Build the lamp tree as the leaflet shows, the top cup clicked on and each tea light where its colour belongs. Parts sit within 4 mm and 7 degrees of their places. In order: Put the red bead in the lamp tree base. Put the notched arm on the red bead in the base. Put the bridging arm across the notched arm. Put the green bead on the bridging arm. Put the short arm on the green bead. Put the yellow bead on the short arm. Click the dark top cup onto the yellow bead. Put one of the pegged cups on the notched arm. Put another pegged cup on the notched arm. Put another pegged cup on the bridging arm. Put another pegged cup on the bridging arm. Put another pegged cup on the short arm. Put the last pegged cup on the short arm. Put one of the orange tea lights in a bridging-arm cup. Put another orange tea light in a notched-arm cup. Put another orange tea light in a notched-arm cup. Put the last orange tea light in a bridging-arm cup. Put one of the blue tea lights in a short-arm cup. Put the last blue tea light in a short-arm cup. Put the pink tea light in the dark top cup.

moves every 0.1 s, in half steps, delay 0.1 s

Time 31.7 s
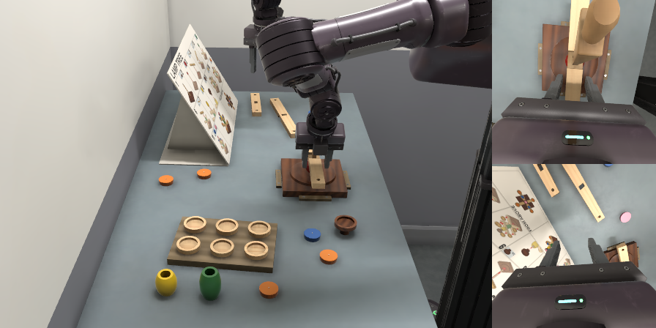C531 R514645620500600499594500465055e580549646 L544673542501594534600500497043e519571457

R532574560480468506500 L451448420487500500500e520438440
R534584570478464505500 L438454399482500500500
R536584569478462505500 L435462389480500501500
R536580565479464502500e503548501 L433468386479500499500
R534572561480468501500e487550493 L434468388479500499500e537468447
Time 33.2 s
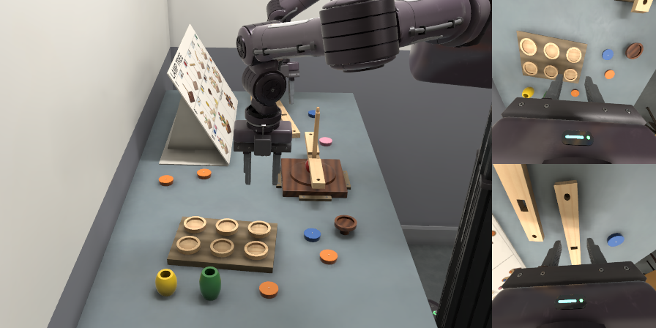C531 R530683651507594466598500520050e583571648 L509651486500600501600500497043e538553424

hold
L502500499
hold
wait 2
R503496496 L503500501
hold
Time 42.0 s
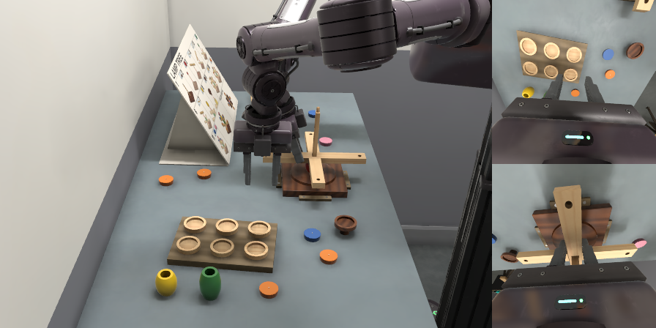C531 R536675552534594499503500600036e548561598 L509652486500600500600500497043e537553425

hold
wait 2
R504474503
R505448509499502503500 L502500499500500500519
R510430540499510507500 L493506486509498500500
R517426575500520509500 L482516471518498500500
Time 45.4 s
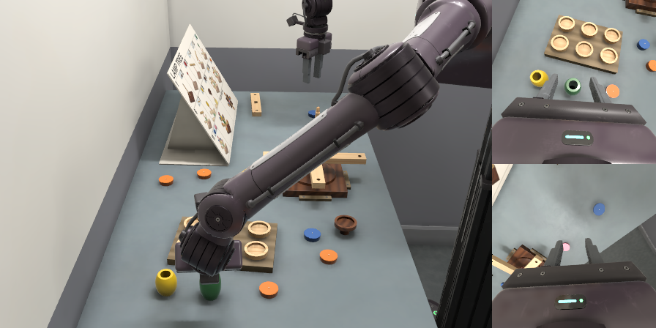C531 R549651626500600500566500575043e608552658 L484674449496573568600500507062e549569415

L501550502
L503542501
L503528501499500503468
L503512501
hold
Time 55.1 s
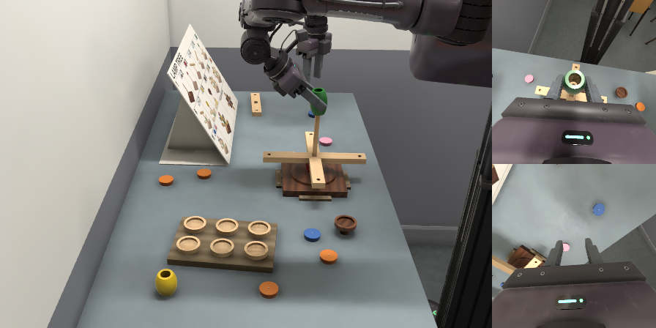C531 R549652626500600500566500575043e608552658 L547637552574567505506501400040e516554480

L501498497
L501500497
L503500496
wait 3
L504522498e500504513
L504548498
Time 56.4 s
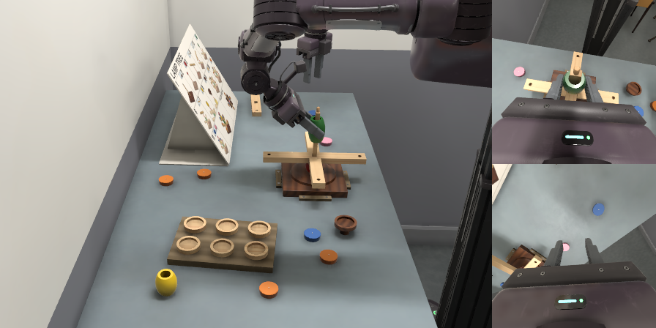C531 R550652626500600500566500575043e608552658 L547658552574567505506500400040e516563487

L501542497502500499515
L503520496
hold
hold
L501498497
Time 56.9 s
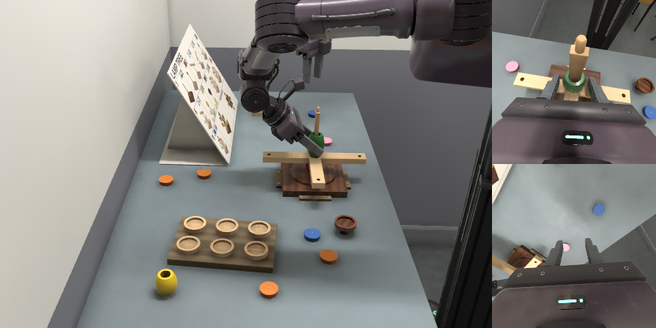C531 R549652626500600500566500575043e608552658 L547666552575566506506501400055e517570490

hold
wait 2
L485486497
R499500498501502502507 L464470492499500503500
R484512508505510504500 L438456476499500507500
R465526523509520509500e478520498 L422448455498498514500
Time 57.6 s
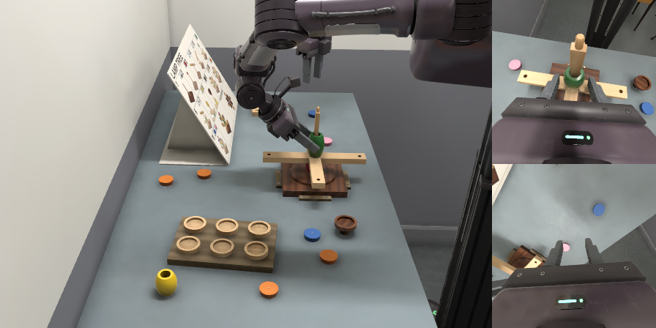C531 R549652626500600500566500575043e608552658 L543663551574567505506501400055e517567490

R441544542515534512500 L427456425498496526500
R423560556519546515500 L442472397496496536500
R414566561524552517500 L454486382497496542500
R414566563526552516500 L458490377495496543500
R418562563527550513500 L461490378494496544500e531480382
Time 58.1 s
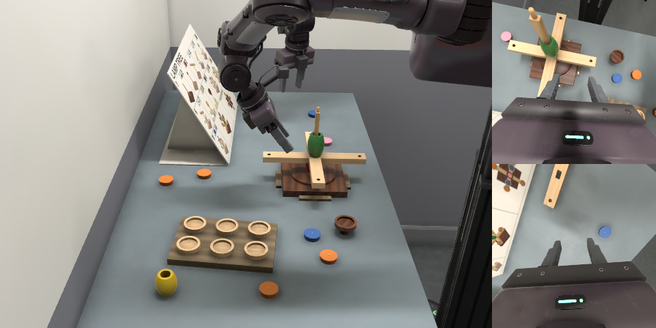C531 R532666639492598516588499548050e595558655 L524654530553584506510501400055e516551468

R424558562526548511500 L462488380492496545500e541496384
R437550551524540508500 L463490386493496542500e549506391
R451538539518532504500 L465490394494496539500e554506404
R467526527513522502500 L471492411494496532500
R480514517510514502500 L479494430493498526500
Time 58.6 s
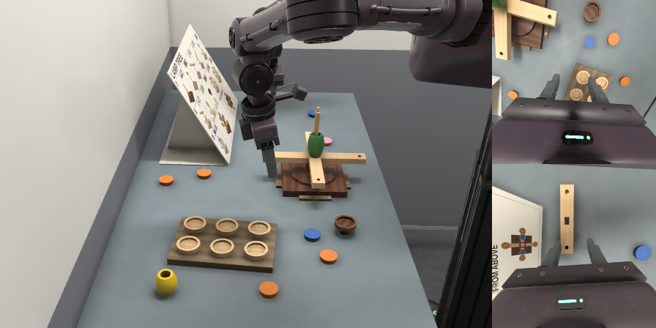C531 R513681654497592540600500509050e573571641 L513652499515599503513501401055e529549436

R491506509505508502500 L486498451494498519500
L490502469497498511500
L497502486498500505500
hold
L502498499
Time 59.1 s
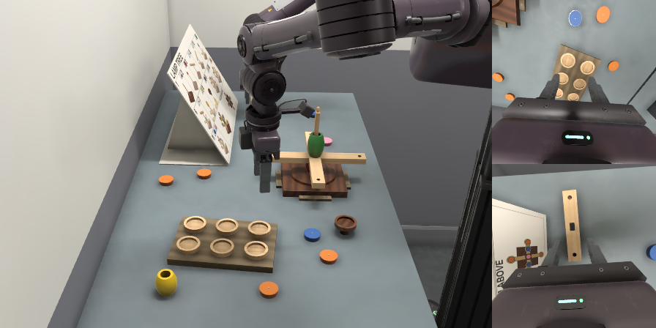C531 R510683656499590544600500502050e569574636 L509651486500600500515500401055e537550426

hold
R503498501
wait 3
L501500502
L502500504
hold
hold
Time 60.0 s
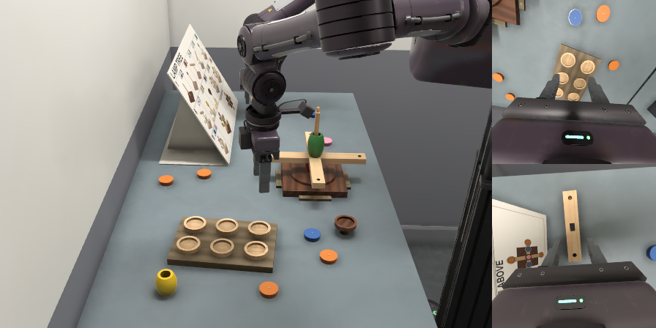C531 R510683657499590544600500502050e569574636 L509652487500600500515500401055e536550426

L502498499
hold
R502508499
R500522500
R500530500
R502528499
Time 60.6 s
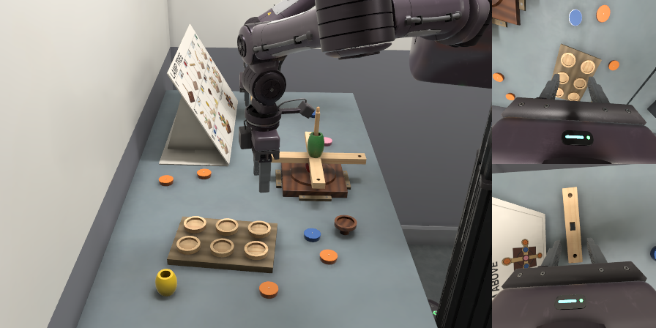C531 R510686657499590544600500502050e568576635 L509651487500600500515500401055e536550426

R504518498500498500468
R503506501
hold
hold
hold
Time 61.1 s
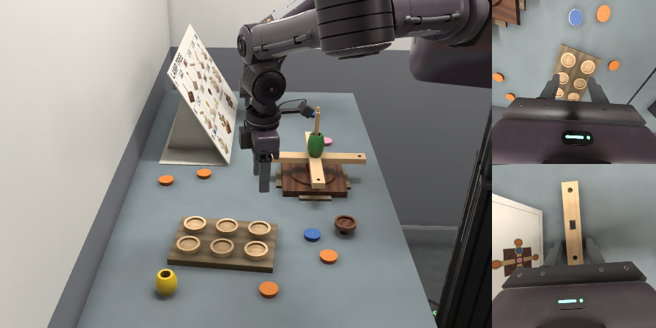C531 R510690657499590544600500503039e568579633 L509651487500600500515500401055e536550426

hold
hold
hold
R504488495500498500500
R506468490500492500500e505472513
R508452476500476500500e512454528
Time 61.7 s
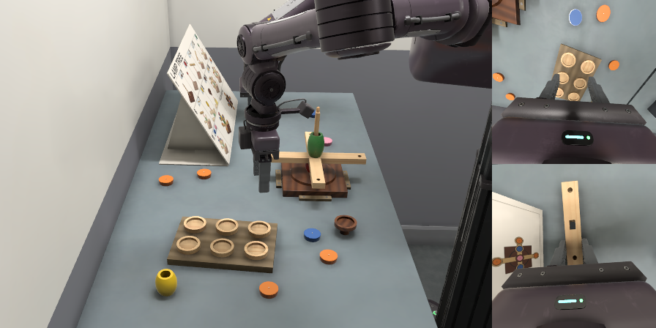C531 R510688656498590544600500505029e568578634 L509652487500600500515500401055e536550426

R512448453500454500500e529448542
R518448436500438500500e542460546
R519450429500432500500e546460546
R518454427500432500500e547472538
R517456425500432500500e549480538
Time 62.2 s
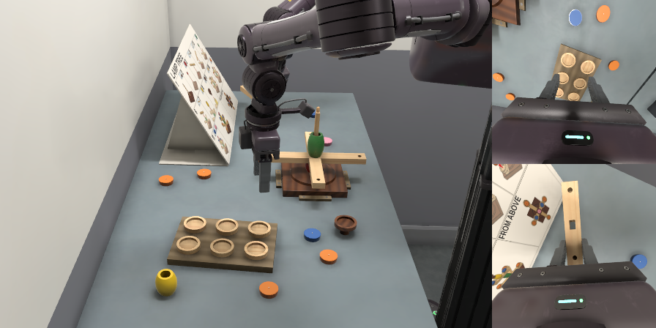C531 R513675641477590538585500553029e577565645 L509651487500600500515500401055e537550426

R517458425498432501500
R517458425498432501500e546480528
R522460425500432500500e546490523 Le496506502
R522460425500432500500e542492521
R521460424500430500500e533488516
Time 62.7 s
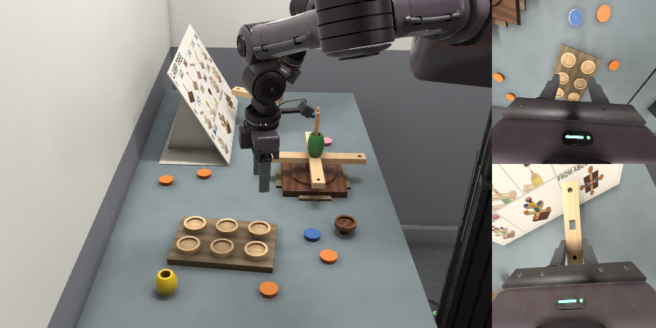C531 R518663620459590516536500593029e592560654 L509652487500600500515500401055e536550426

R521460424500430500500e525482509
R524460424500432500500e519480506
R526460425500432500500
R528460424499432498500
R527460423499432498500
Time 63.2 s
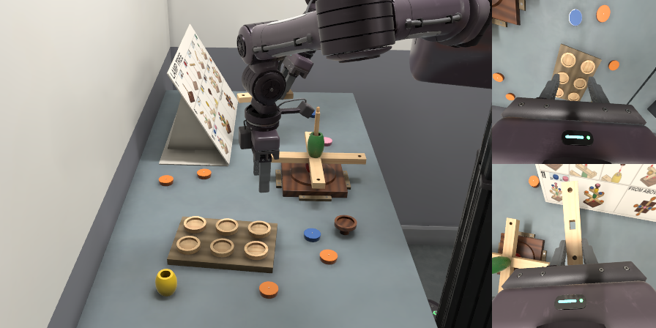C531 R524652599458590488472500596029e599556656 L509651487500600500515500401055e537551426

R528462424500432500500
R529462426500430500500e479476491
R529462426500432500500e470472486
R529462426500432500500e459472478
R531464430500434500500e459474478
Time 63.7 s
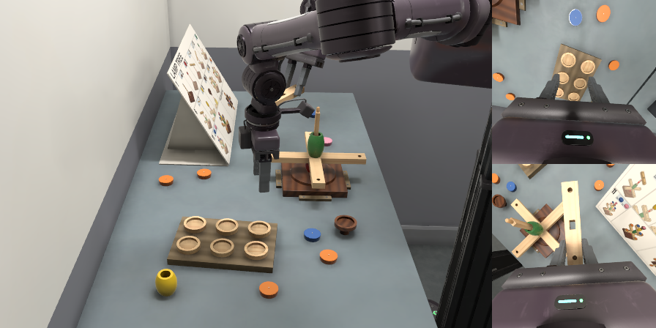C531 R531642579474590465419500559029e596550655 L509651487500600500515500401055e536551426

R529466435500438500500e457472475
R527472443499444498500
R521476453499454498500
R516486467498468501500
R512496480498480501500
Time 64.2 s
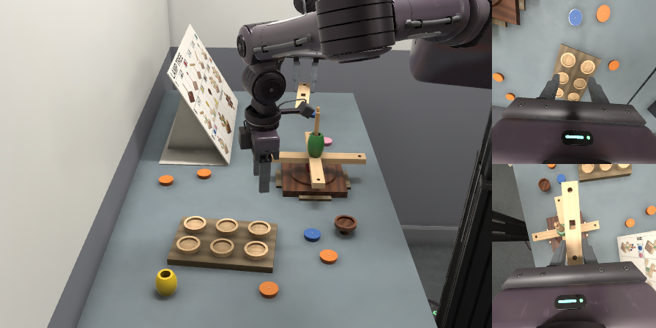C531 R537635563496590457401501511029e585543648 L509652486500600500515500401055e537551426

R509500491500488500500
R505500497500496500500
hold
hold
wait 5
R512502501
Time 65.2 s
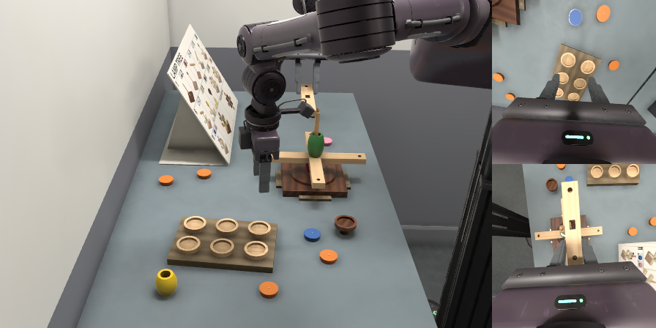C531 R538635561499590456400500503029e582542646 L509652486500600500515500401055e537551426

R520504499500498500500
R522504500
R523502501
R523504501
R522504500500498500500
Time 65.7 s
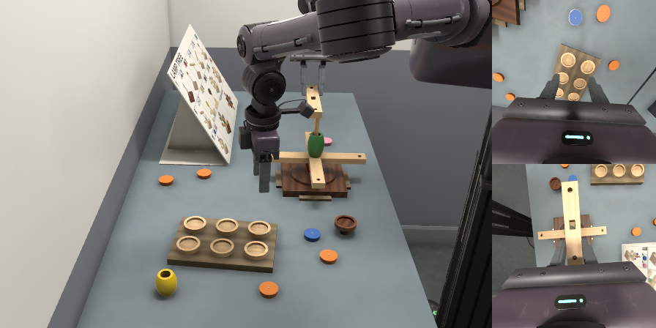C531 R542636561499590456400500503029e584543647 L509652486500600500515500401055e537551426

R515506499
R507508501
R503516501
R501522502
R501520502
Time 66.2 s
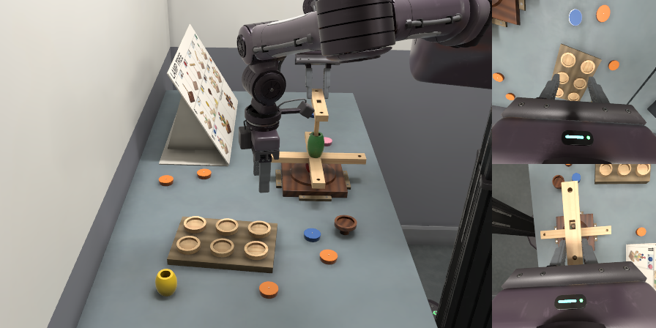C531 R545638560500590456400501502029e584545648 L509651486500600500515500401055e537551426

R503514501
hold
hold
hold
R502516499
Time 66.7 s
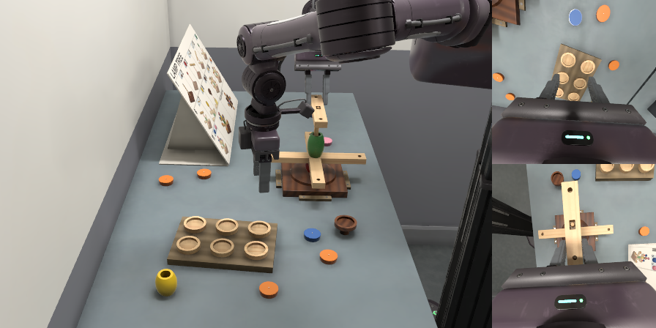C531 R545642560500590456400501502029e583546647 L509652486500600500515500401055e537551426

R502534499e486512494
R503550501e480518492
R501556502
R503546501
R503530501500500500514
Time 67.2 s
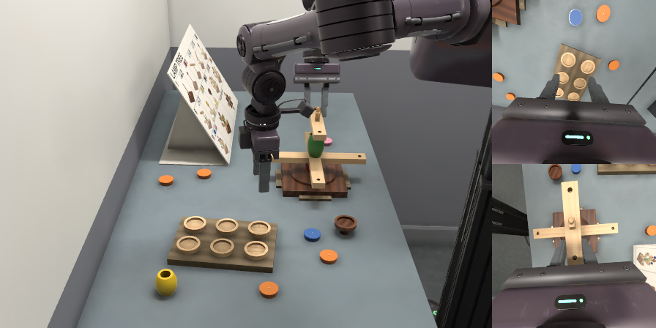C531 R545652560500590456400501502029e579551646 L508651487500600500515500401055e536550426

R504512503
R504502500
hold
hold
hold
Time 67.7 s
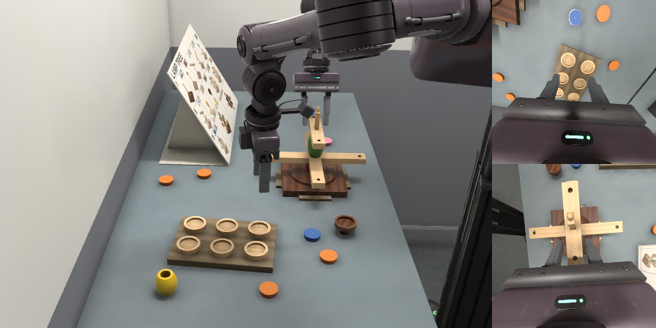C531 R545656560500590456400501502043e578553645 L509651486500600500515500401055e536550426

hold
hold
R501478506501504502500
R500458513503512501500
R500458534506534499500
R502470555510554497500
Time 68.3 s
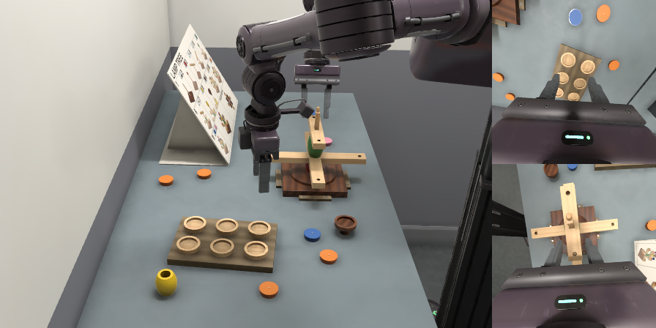C531 R545650562497591458400501509043e580551647 L509652486500600500515500401055e536550426

R501482567512564496500
R501490572513568495500e549510524 L500500500500498500507
R503494571512568494500e542514519 L487506489500496500500
R503496571511568492500 L471516475500492500500e502522495
R505498570511568490500 L448530457500486500500e500524496
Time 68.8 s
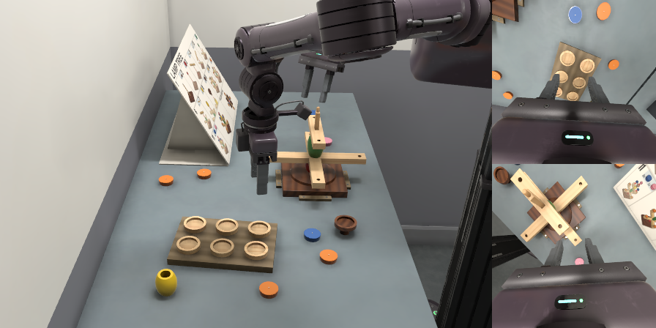C531 R545647581480595476424501565043e595551655 L506652485500600500517500401055e537551426

R507500569510568488500 L431540441500480500500
R507500569508568489500 L420542434501478502500e491526509
R505500570507568487500 L417546433501478502500e485528515
R508500568504568487500 L419546432500476500500
R508500568502568487500 L417544433498476501500
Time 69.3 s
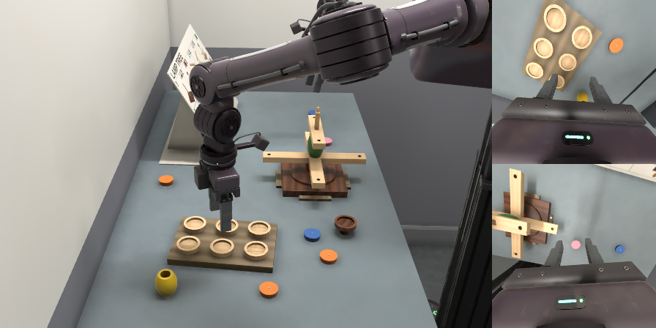C531 R546646600482598496479501598043e601551657 L486664469501600501536500407062e536558426

R511504569500568487500 L422542437499478503500
R512504566499568485500 L430536444499482503500
R510506562498564488500 L444530453498484501500
R509506556496560488500 L455522462499486503500
R509508547495550491500 L468514474501490502500
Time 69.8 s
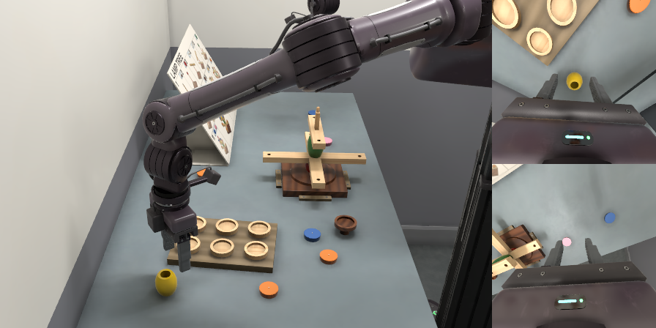C531 R548648618494600502541500591043e607552658 L466675453501600500552500415062e528565436

R508510537496540493500 L480508483
R507514526498528496500e496500497 L492504493498498501500
R504516516499516498500
hold
R503502501500502500500
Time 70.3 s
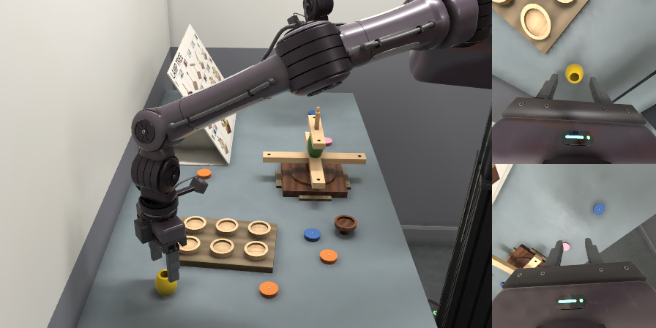C531 R550652626500600500566500575043e609553659 L462677450500600500555500417062e526568440

hold
hold
hold
L504514498
L503528496
L504536498
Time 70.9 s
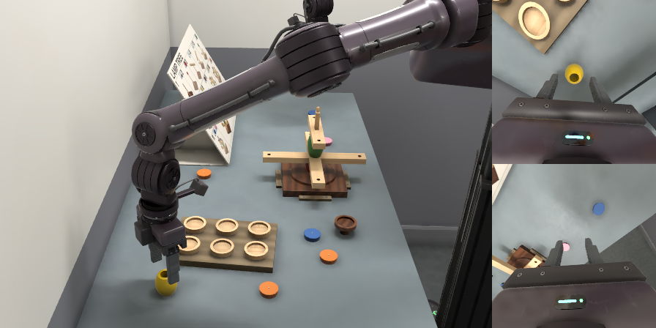C531 R550652626500600500566500575043e609553659 L462679450500600500555500417062e526569440

L502538499
L502532499
L503520501500500500468
hold
L504500500
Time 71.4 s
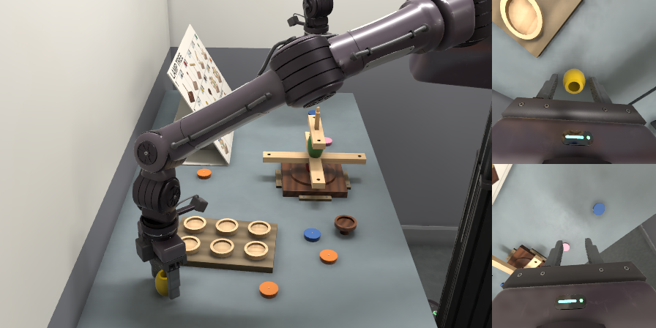C531 R550652626500600500566500575043e609553659 L462688450500600500555500417062e524575445

hold
hold
hold
hold
hold
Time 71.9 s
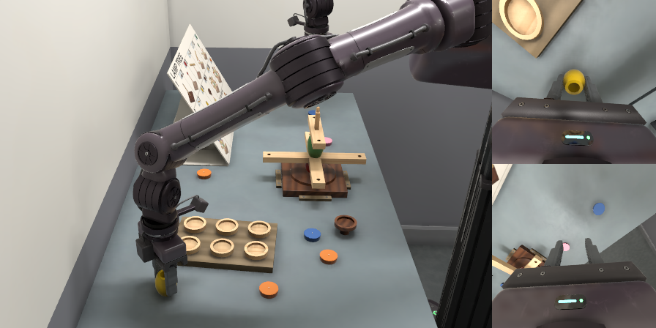C531 R550652626500600500566500575043e609553659 L462688450500600500555500417038e524575445

L503496501
L508480507
L516460517501500502490e507464478
L536446542
L556440568
L567442585
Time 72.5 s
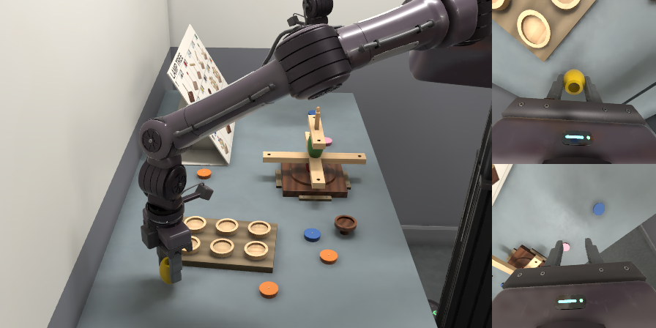C531 R549652626500600500566500575043e609553659 L466681454499600500555500417038e527568439

L570444590
L572446591
L572448591
Re495502498 L570448590e492482511
R502498499 L572450591e487480518
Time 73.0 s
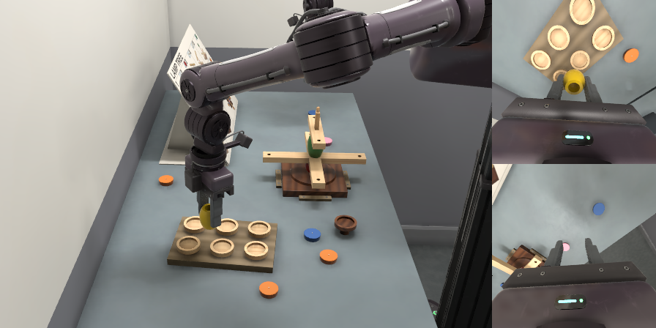C531 R550652626500600500566500575043e609553659 L484666478499600500555500417038e531561431

L572452591
L572452591
L571452592
L571452592e467472558
L572452591e466444570
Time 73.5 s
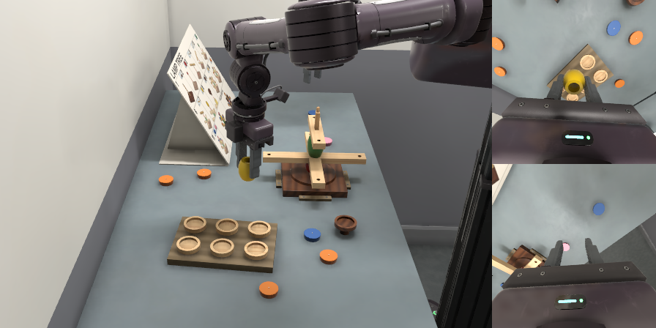C531 R550652626500600500566500575043e609553659 L504652503499600500555501417038e527557438

L572452591e469446579
L572454591e474448588
L572456591e479454594
L572456591e488450599
L572458591e497454601
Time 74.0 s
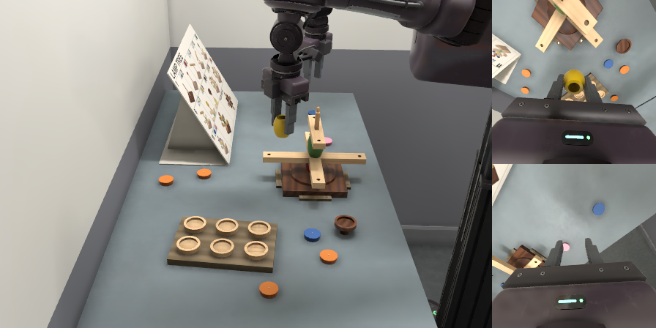C531 R550652626500600500566500575043e609553659 L523640528499600500555500417038e519543460

L568464586e501470597
L564472579e503486588
L555482566
L543492552
L527504531
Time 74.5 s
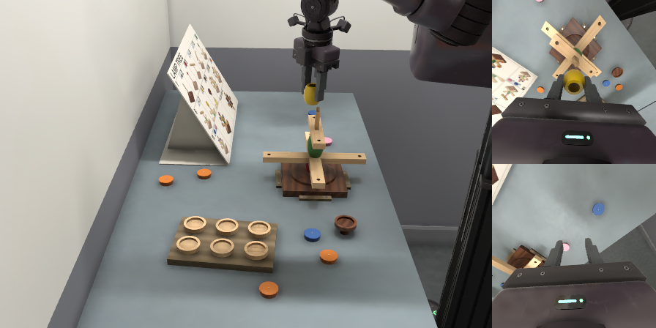C531 R550652626500600500566500575043e609553659 L541631551500600500555500417038e520536486

L515514515
hold
L501502497
hold
hold
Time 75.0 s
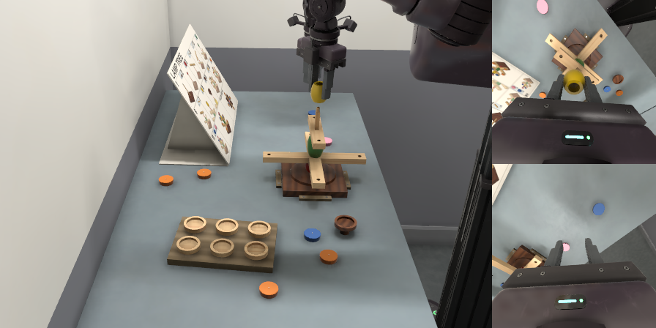C531 R550652626500600500566500575043e609553659 L545633556500600500555500417038e521537492

hold
hold
hold
L502500495
hold
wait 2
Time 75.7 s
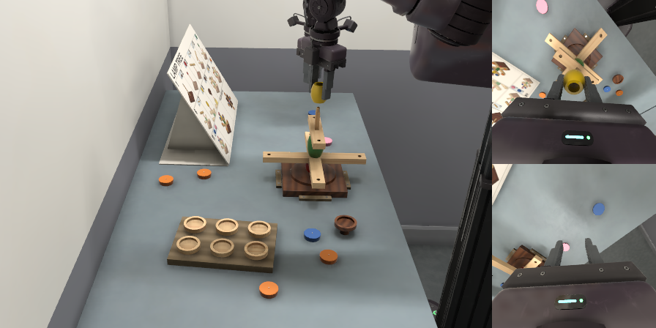C531 R550652626500600500566500575043e609553659 L545633556500600500555500417038e520537492

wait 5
L501500493
L500502487
L501502484
L501502484
L499502485498500501500
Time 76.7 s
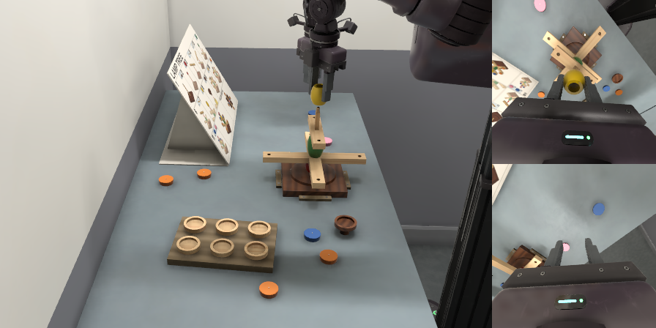C531 R550652626500600500566500575043e609553659 L545634554500600500555500417038e520538490

L500504487
L502504490
L502508495
L501516497
L501522497
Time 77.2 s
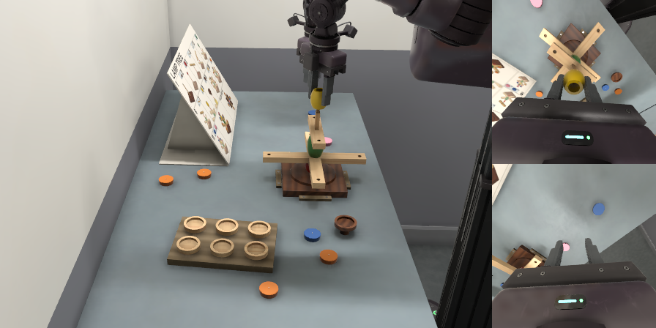C531 R550652626500600500566500575043e609553659 L545636552499600499555500417038e520538489

L501520497
L501514497
hold
hold
hold
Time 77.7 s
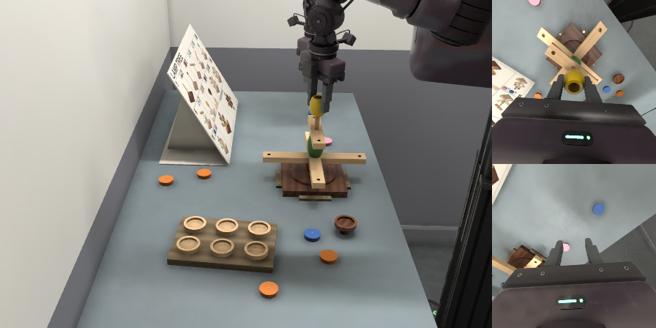C531 R550652626500600500566500575043e609553659 L544640552499600499555500417038e519541490

L503522496
L501544497e497524515
L502548499e498522517
L502538499500500500517
L503520496
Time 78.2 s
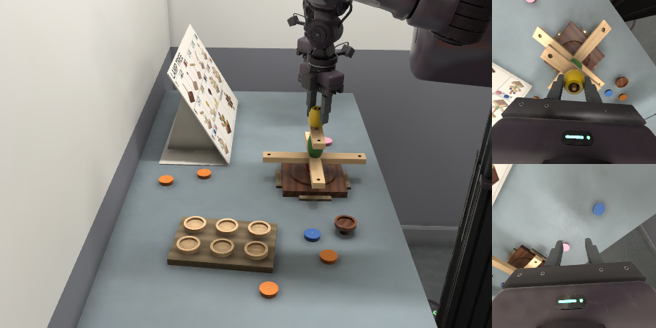C531 R550652626500600500566500575043e609553659 L545648552500600499555499417038e519544492

hold
hold
hold
hold
hold
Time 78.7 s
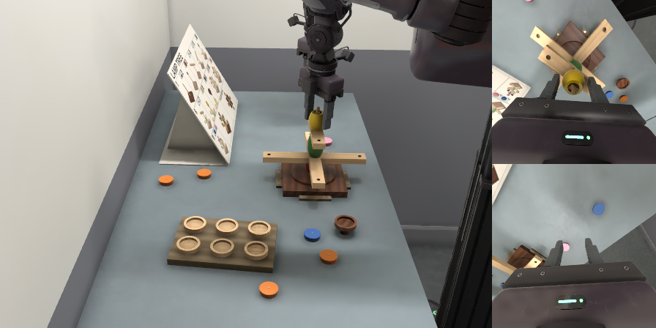C531 R550652626500600500566500575043e609553659 L545650551500600499555499417055e518546493

hold
L501476497
L500452496
L493440483
L487446462500500500515
L474480437
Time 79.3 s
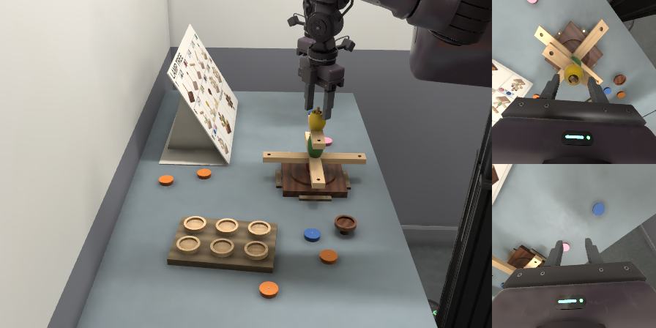C531 R550652626500600500566500575043e609553659 L544642550499600499555499417055e519541489

L464518415
L469548401e497516409
L479562396
L500568396500500500500
L524570399
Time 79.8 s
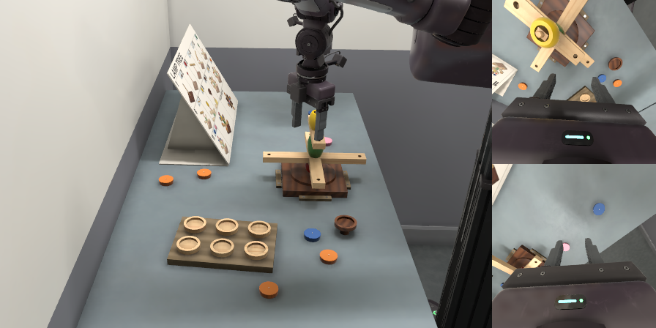C531 R549652626500600500566500575043e609553659 L536647528500600499555500417070e518543466

L548570407e515564416
L565568416502500499500e524588413
L572564426e536596418
L570560439e538584435
L554560456e532564454
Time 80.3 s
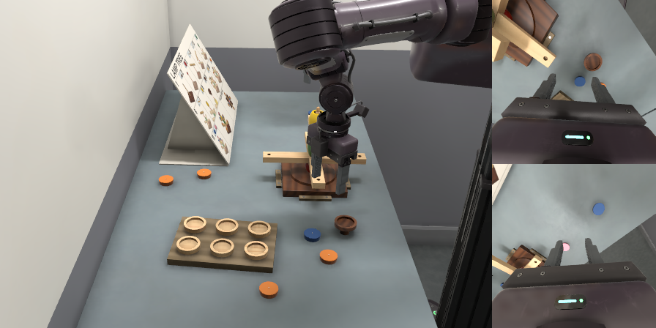C531 R550652626500600500566500575043e609553659 L548666504501600500555500417070e524563443

L535556472e530554471
L518546486e522542482
L507532496e512528494
L502516499
hold
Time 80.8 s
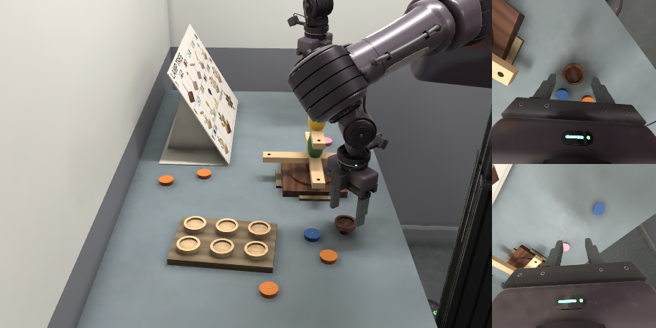C531 R550652626500600500566500575043e609553659 L557680497501600500555500417070e531577435

hold
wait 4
L503500501
hold
hold
hold
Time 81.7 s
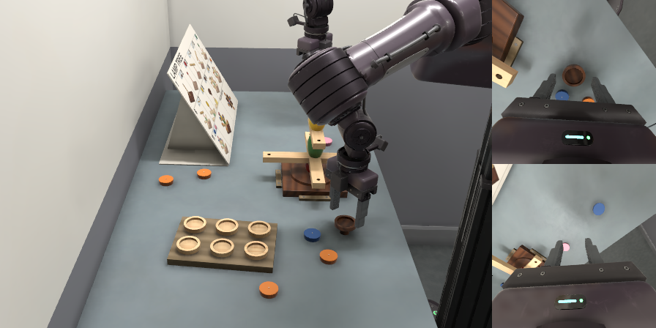C531 R550652626500600500566500575043e609553659 L557681497500600500555500417070e531577435

L502512499
L503528501
L503536501
L502536499501500502500
L502530499
